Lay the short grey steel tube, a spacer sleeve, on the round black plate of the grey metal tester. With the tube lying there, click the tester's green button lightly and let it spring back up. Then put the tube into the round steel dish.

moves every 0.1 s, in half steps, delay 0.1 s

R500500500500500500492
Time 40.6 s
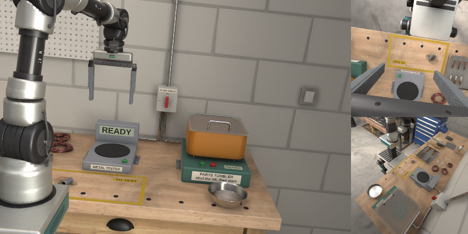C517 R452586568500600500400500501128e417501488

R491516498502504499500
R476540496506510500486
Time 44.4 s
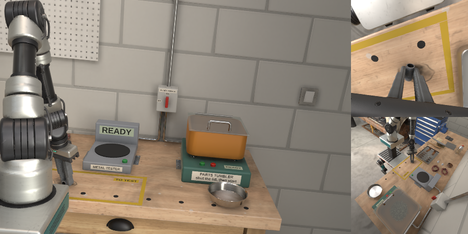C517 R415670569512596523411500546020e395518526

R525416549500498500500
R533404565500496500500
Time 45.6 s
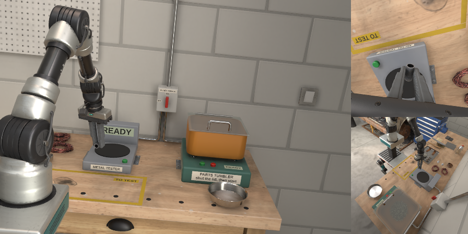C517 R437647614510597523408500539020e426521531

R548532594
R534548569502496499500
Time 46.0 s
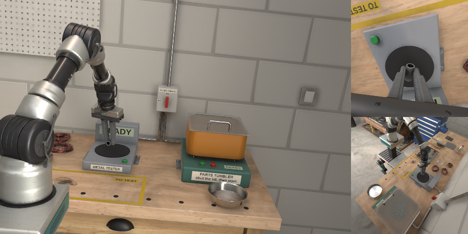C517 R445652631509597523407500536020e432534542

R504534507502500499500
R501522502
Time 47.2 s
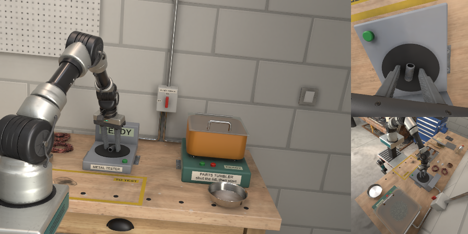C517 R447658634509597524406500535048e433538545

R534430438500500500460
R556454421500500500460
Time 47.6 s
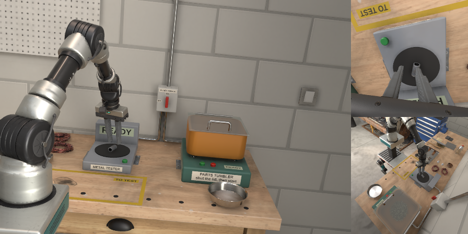C517 R451647625509596525406500535021e435528536

R572526419
R552544441
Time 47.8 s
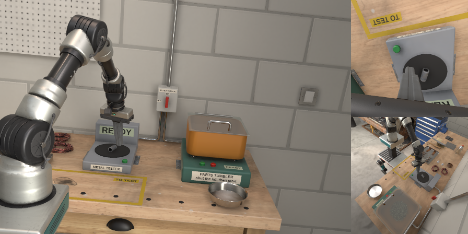C517 R458647618509596525406500535000e439525531

R531554464500500500500
R514552483
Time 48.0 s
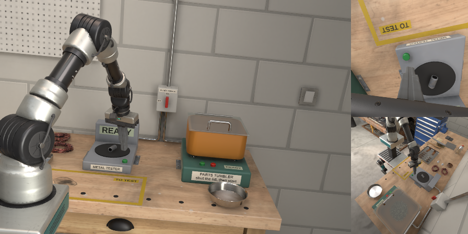C517 R463650612509597524406500535000e442525529

R505540494
R502526499
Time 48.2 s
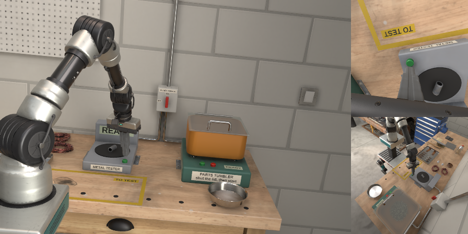C517 R465655610509597524406500535000e443526530

R500518500
R500512500
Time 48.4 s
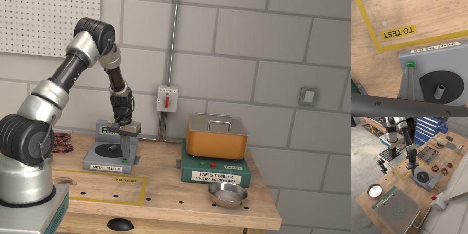C517 R465657610509597524406500535000e444527531

hold
hold
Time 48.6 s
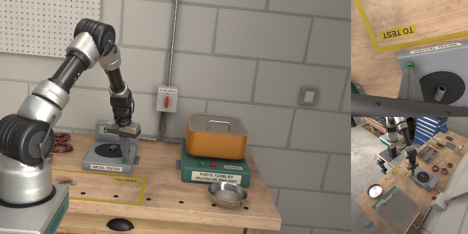C517 R465658610509597524406500535000e444528531

hold
R497472503
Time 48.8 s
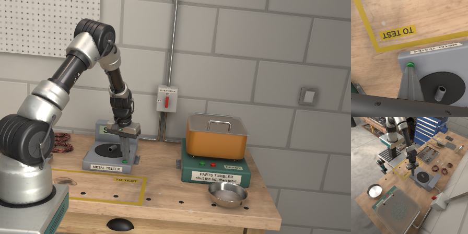C517 R465659610509597524406500535000e444528531

R490446509500500500526
R468432534
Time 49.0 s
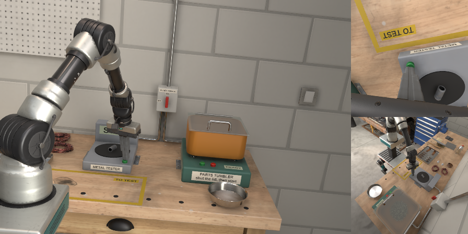C517 R464657610509597524406500535000e443528531

R445440562500498500540
R422460585500498500526
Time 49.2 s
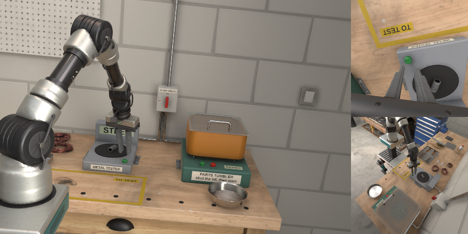C517 R462651613509596525406500535036e442525529

R416476591500498500500
R425486580500498500500
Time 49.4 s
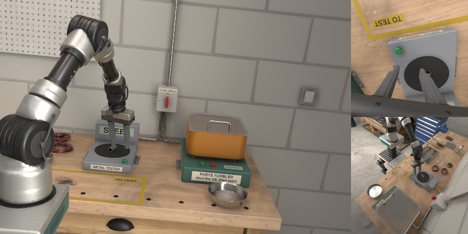C517 R455647620509597524406500535052e438526532

R442490565
R464496540
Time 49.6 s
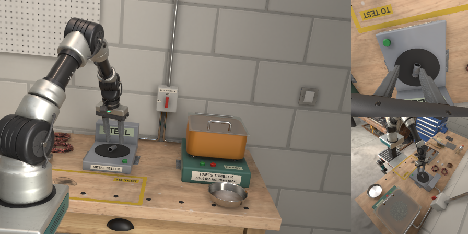C517 R449646627509597524406500534052e435528536

hold
hold
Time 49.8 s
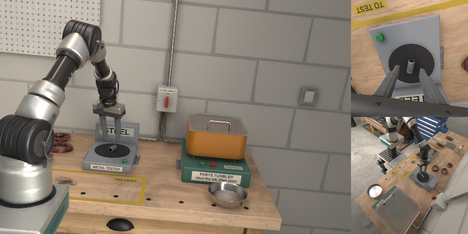C517 R446646630509597524406500534052e433530538

hold
hold
R502518506
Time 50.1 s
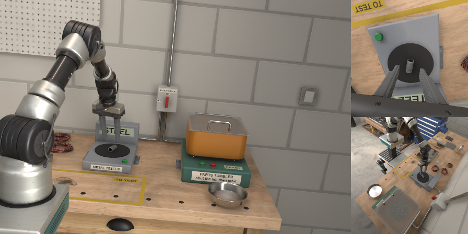C517 R446646630509597524406500534052e432530539

R503538512
R507556517500502500500
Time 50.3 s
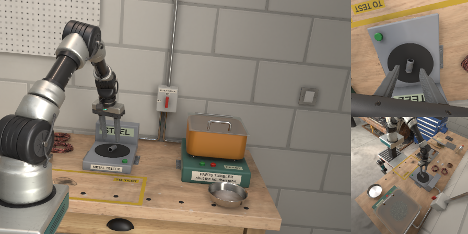C517 R446646631509597525406500534052e432531539

R507562517e511542530
R506554515500504500500e510538526
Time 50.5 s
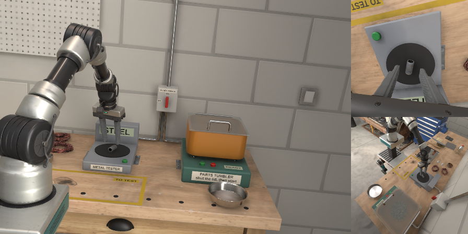C517 R446651632509597524406500534052e433534541

R505542511
R502526508
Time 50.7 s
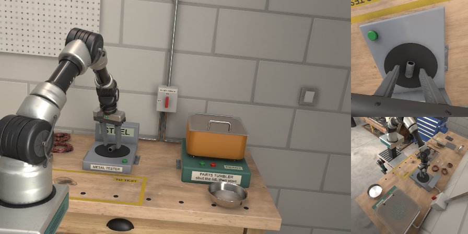C517 R447656633509597524406500535052e434537544

hold
hold
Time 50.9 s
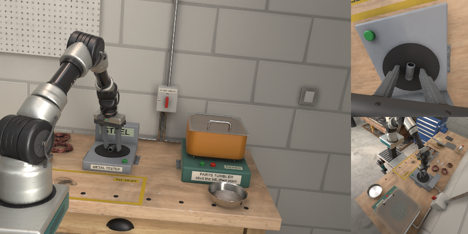C517 R447659634509597524407500536052e434539545

R500500500500500500460
R500500500500500500460
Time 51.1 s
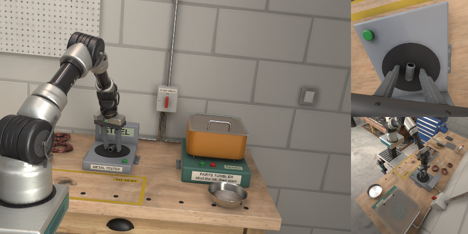C517 R447659634509597524407500536052e434540545

R500500500500500500460
R500500500500500500479
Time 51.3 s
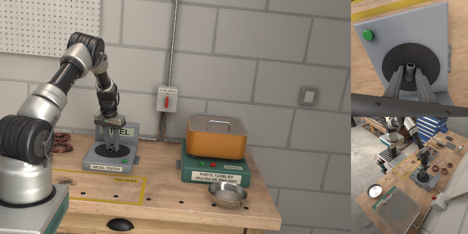C517 R447659634509597524407500536021e434540545

hold
hold
R510470493
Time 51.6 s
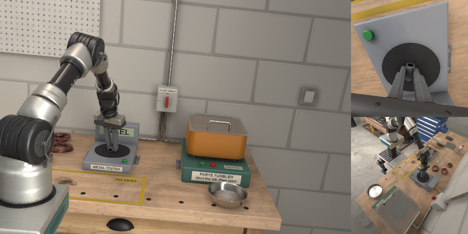C517 R447659634509597524407500536020e434540545

R523440485
R551420467500504500500
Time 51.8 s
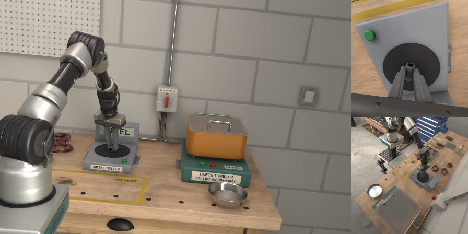C517 R448657634509597524407500536020e434539545

R575424449500506500500
R600450434500510500500
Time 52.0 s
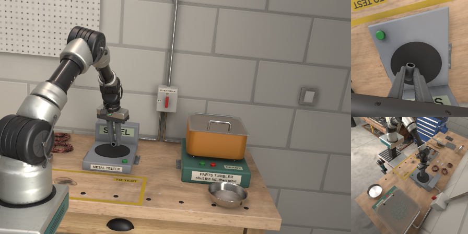C517 R452650631510597524407500536020e435535541

R611472424500512500500
R617492421498512501500
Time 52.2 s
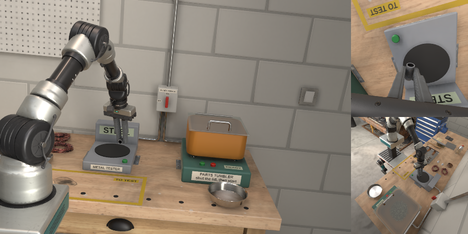C517 R460646625510596524408500539020e438530536

R619498420498512501500
R620500420500514500500
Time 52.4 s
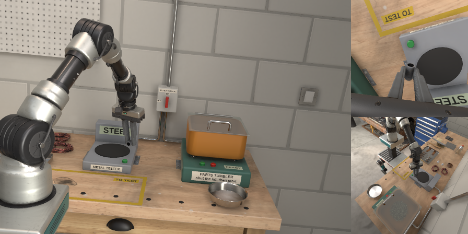C517 R470645619511597524409500542020e442528532

R620500418500514500500
R618500418499514498500
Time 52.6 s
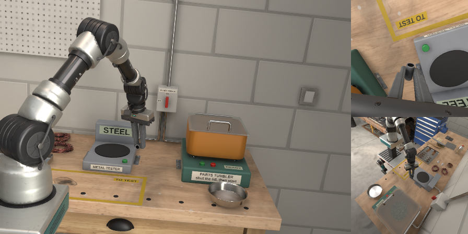C517 R481645612512597523411500546020e447527528

R619500420499512498500
R620500420499512498500
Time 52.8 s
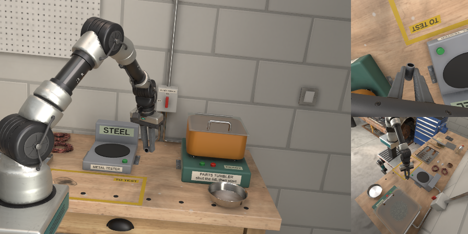C517 R491645605513597523413500549020e450526524

R620500420500514500500
R621500421500514500500e556510455
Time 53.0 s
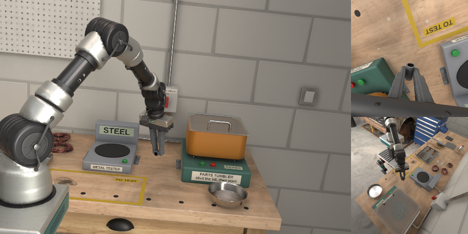C517 R501645599514597522415500552020e454526521

R621502421500514500500e556514457
R622502423500514500500
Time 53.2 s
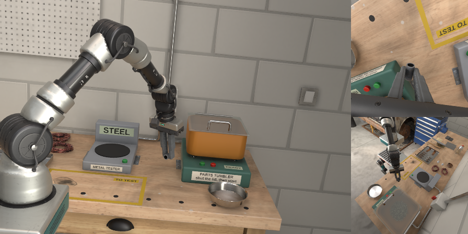C517 R511645592515597522417500556020e459526517

R624502425500514500500
R625504427500514500500
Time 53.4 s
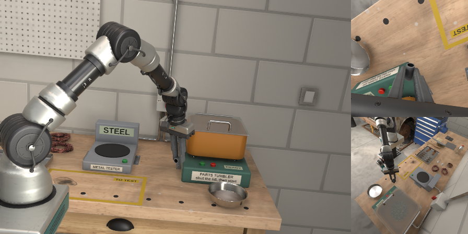C517 R521645586515597521419500559020e464528514

R626506431499516498500
R626510432499516498500
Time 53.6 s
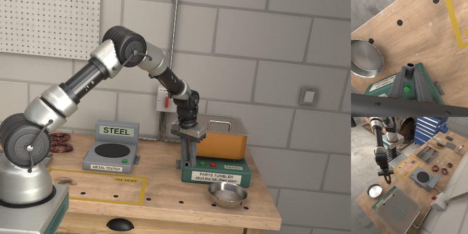C517 R532646580516597520422500563020e468530511

R627512436499516498500
R626522439500514500500
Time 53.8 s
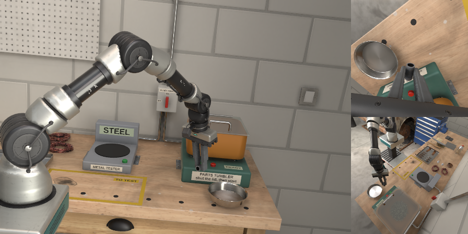C517 R543646574517597519425500566020e473533509

R621532442500512500500
R601540452
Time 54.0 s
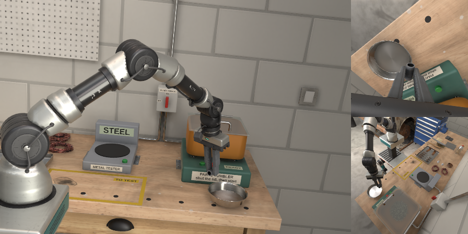C517 R553648569518597518428500569020e478538508

R577540463501506498500
R546528478
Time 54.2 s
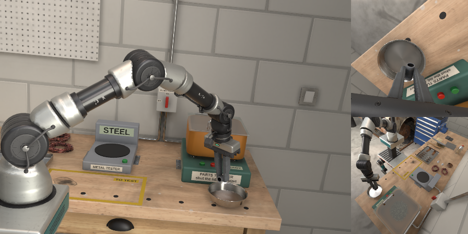C517 R562652565518597518429500571020e483544507

hold
hold
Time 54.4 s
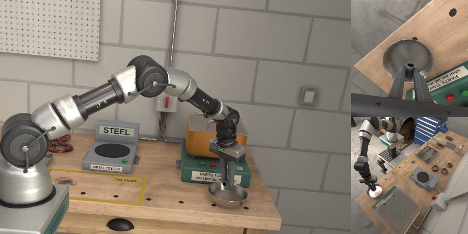C517 R566654563519597518430500572020e485548506

hold
hold
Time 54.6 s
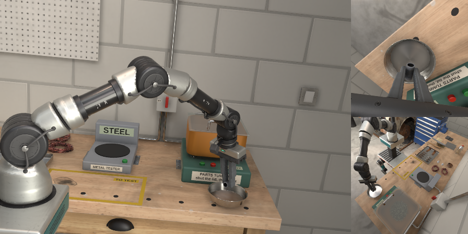C517 R566654563519596518430500572020e486549506

R500520500
R502540499
R501552498
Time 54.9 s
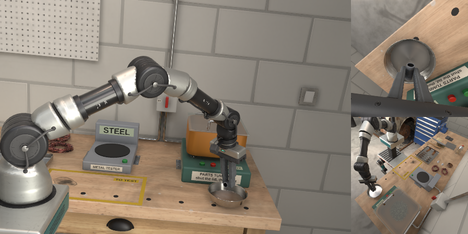C517 R566655563519596518430500572020e486549506

R504548499
R501540498
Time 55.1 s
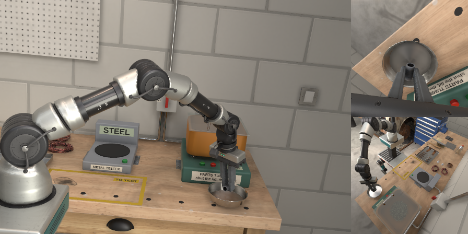C517 R566659563519596518430500572020e487551506

R502532499
R500522500
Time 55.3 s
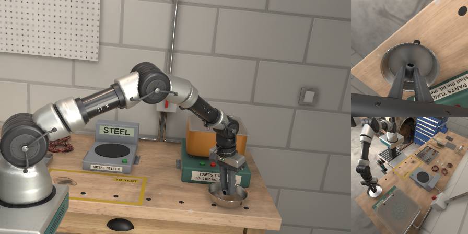C517 R566663563519596518430500572020e488553507

R500514500
hold
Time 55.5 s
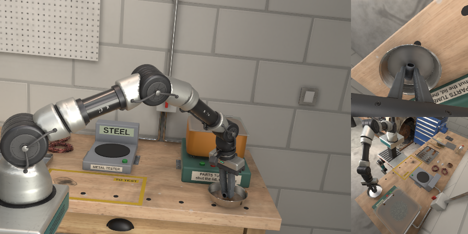C517 R566666563519596518430500572020e488555507

R500504500500500500528
hold
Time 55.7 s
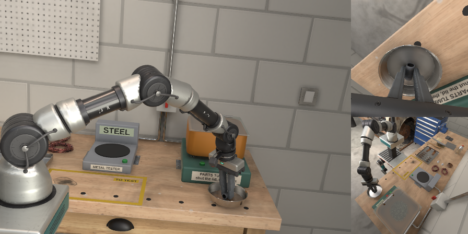C517 R566666563519596518430500572020e488555507

R500500500
hold
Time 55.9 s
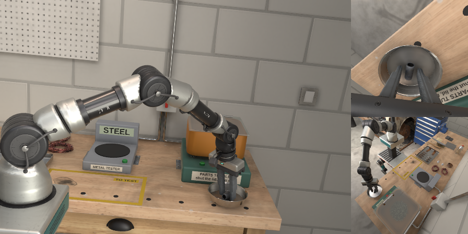C517 R566666563519596518430500572049e489555507

hold
hold
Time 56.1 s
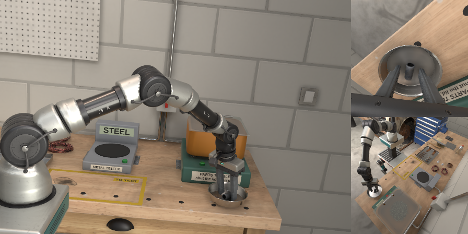C517 R566666563519596518430500572048e489555507

R495468497
R491434492
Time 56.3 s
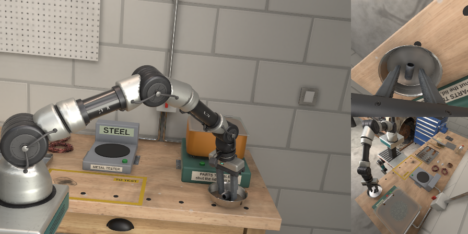C517 R566666563519596518430500572048e489555507

R483396484
R474380474499498502540e465416464
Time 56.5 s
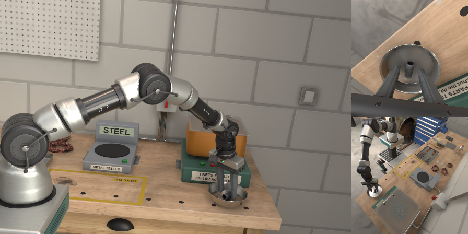C517 R566662562519596518430500572048e487552506

R468372468499498502540e457410458
R464374462498500501540e452412458
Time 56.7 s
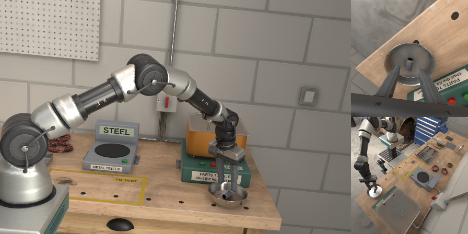C517 R564652561519596519430500571059e484545504

R466392468500500500540e452424464
R471414473500500500540
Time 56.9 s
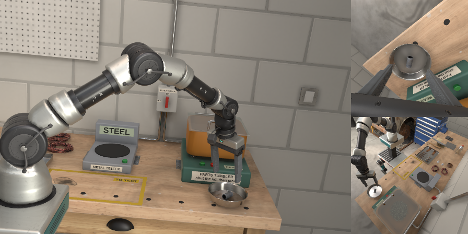C517 R561641557519597518430500571088e481537500

R480448483
hold
